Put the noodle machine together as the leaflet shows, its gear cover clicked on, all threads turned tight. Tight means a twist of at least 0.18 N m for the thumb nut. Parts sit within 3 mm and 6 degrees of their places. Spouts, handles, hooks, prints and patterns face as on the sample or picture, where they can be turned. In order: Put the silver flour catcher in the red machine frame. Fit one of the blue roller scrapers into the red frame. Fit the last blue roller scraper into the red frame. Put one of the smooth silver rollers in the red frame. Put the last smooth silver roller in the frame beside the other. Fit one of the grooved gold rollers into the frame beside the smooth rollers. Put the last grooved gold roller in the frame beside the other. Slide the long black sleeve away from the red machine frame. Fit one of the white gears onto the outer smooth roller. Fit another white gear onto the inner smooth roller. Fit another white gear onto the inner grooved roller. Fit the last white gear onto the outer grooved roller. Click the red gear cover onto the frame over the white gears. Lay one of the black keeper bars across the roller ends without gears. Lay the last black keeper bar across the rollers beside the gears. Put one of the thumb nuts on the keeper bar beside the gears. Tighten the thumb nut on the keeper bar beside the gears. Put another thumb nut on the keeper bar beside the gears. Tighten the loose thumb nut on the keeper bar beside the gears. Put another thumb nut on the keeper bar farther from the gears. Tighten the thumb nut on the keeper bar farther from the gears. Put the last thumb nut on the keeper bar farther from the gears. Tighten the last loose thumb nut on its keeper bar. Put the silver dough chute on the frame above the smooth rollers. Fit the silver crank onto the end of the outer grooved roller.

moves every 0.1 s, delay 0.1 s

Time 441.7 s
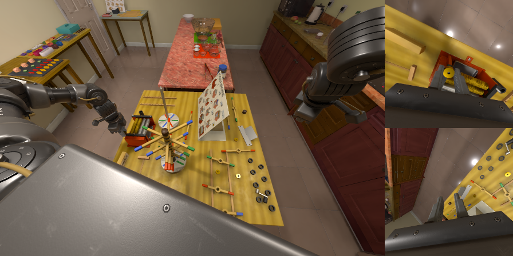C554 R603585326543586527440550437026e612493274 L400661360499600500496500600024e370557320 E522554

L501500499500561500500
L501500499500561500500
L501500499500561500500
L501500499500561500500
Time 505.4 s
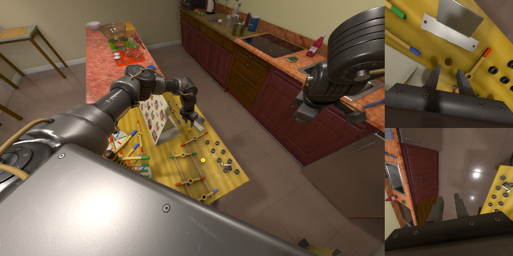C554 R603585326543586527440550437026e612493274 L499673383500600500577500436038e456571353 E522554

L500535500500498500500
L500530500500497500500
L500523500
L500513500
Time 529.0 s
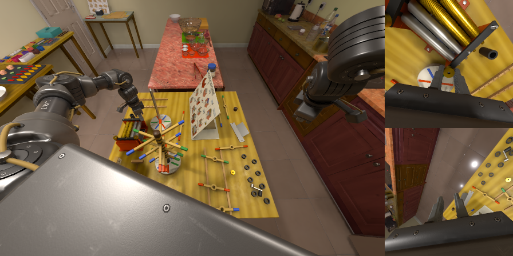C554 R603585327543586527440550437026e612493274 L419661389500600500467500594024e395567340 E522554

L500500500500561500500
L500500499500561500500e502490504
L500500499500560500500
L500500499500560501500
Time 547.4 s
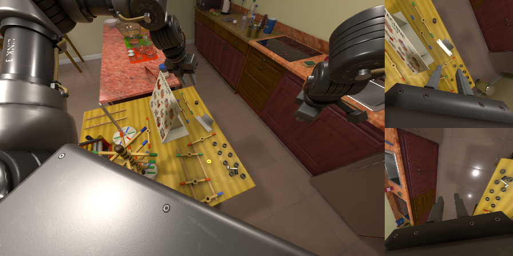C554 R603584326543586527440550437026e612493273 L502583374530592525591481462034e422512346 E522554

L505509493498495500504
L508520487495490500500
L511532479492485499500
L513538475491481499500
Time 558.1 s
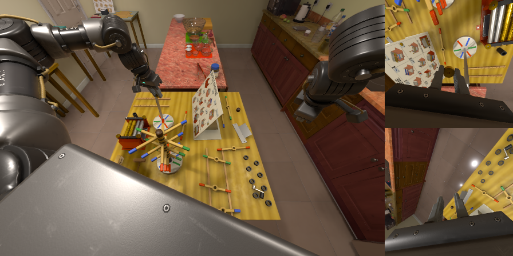C554 R603584326542586527440550437026e612493274 L456609382519597515408512537024e391535339 E522554

L452527507494480501500
L452527507494480502500e485510490
L452527507494480502500
L451527508495480502500
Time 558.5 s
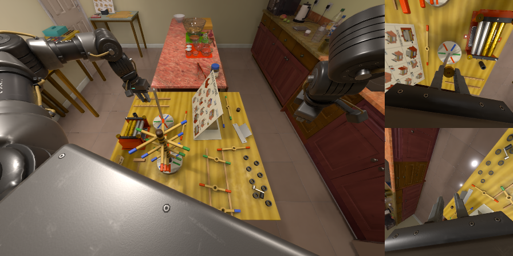C554 R603584326542586527440550437026e612493274 L437620385514598511401513510024e385540335 E522554

L451528508495480502500
L451529508495480503500
L452529507495480503500
L454530507496480503500
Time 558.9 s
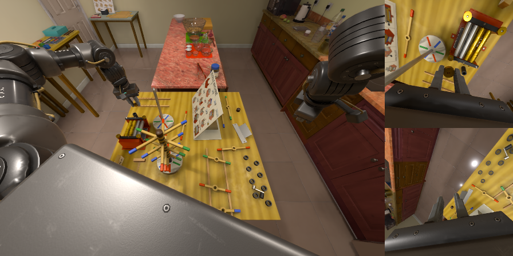C554 R603584326543586527440550437026e612493274 L418631388508599507402510482024e383545333 E522554

L455530507497481503500
L458531506497482503500e505510505
L463531505497483503500e508512507
L472530504498485503500e510513508
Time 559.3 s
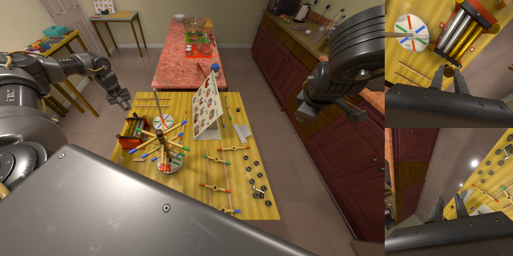C554 R603585326542586527440550437026e612493274 L403642390504600504408505461024e383549334 E522554

L480529503498487503500e511517509
L489524502499491502500
L495521500499495501500
L499511500
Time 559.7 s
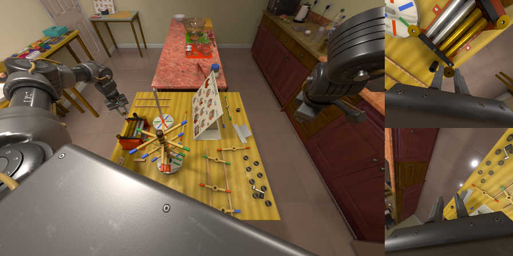C554 R603584326543586527440549437026e612493273 L394654391500600501417501444024e388556337 E522554

hold
hold
hold
hold
L500500500
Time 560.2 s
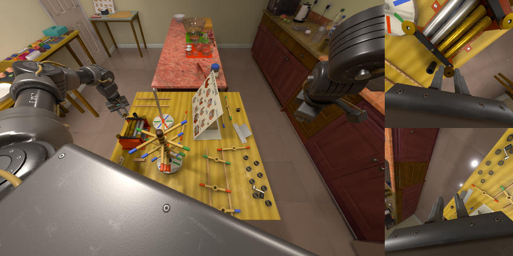C554 R603584326543586527440550437026e612493274 L394656392500600501417501444024e389556338 E522554

L499502499
L499504498500500501500
L500506498
L500506499
L500506500
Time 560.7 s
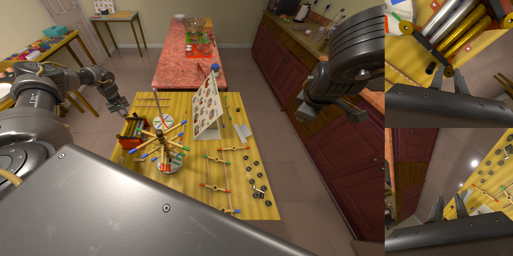C554 R603584326543586527440550437026e612493274 L394658391499600501417500444024e389557338 E522554

L500506500
L500506500
hold
hold
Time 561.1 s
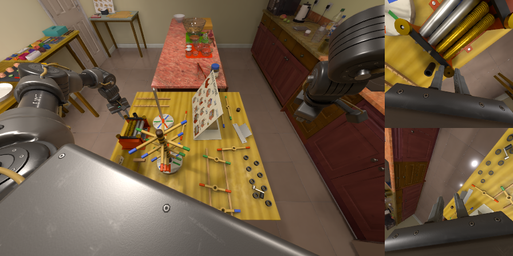C554 R603584326543586527440550437026e612493274 L394660391500600501417500444024e390559338 E522554

L500500499500503500504
L500500499500521500500
L500501499500542500500
L500501499500555500500
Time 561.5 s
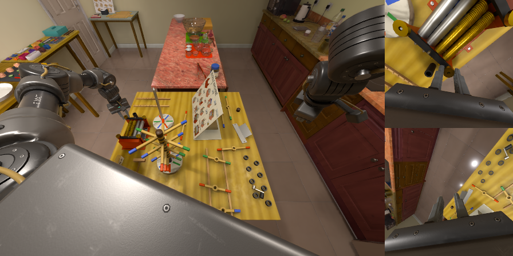C554 R603584326543586527440550437026e612493274 L394660391500600501409500458024e390558338 E522554

L500501499500558500500
L500501499500558500500
L500501499500558500500
L500501499500558501500e501500502
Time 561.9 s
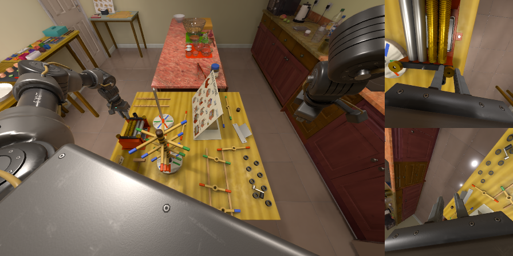C554 R603584326542586527440550437026e612493274 L394660392501600501406500533024e390556339 E522554

L500501499500558501500
L500501499500559500500e500504501
L500501499500560500500
L500501499500559500500e500504500
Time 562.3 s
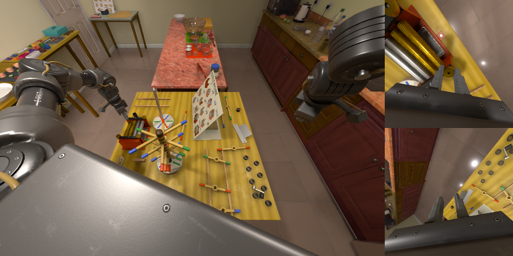C554 R603584326542586527440550437026e612493274 L394660392501600501456500590024e390556339 E522554

L500501499500559501500
L500501499500558500500e501503501
L500501499500559500500
L500501499500559500500e501502501
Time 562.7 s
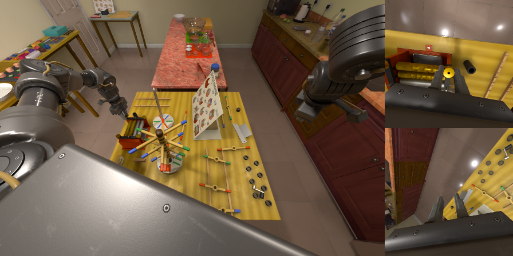C554 R603584326543586527440550437026e612493274 L394660392501600500531500595024e391557339 E522554

L500501499500558501500
L500501499500558500500e501501501
L500501499500559500500e500503501
L500501499500558500500
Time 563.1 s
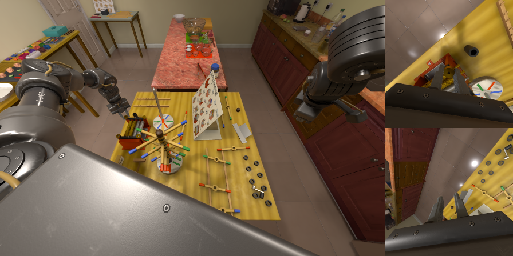C554 R603584326542586527440550437026e612493274 L394661392500600500589500545024e391557340 E522554

L500501499500558500500e500502500
L500501499500558500500
L500501499500559500500e500501500
L500501499500559501500e500501501
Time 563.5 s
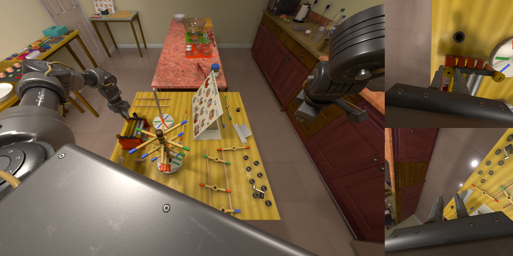C554 R603584326543586527440550437026e612493274 L394661392500600500598500480024e392557340 E522554

L500501499500559501500
L500501499500559500500e499502500
L500501499500558500500
L500501499500559500500
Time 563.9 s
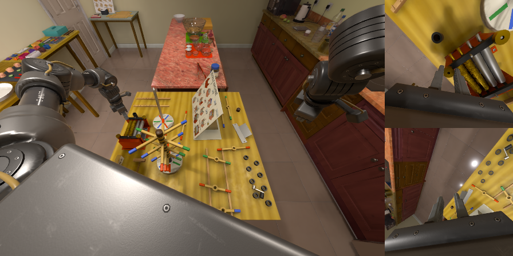C554 R603584326542586527440550437026e612493274 L394661392499600500547500412024e391557340 E522554

L500501499500555500500
L500501499500537500500
L500501499500517500500
hold
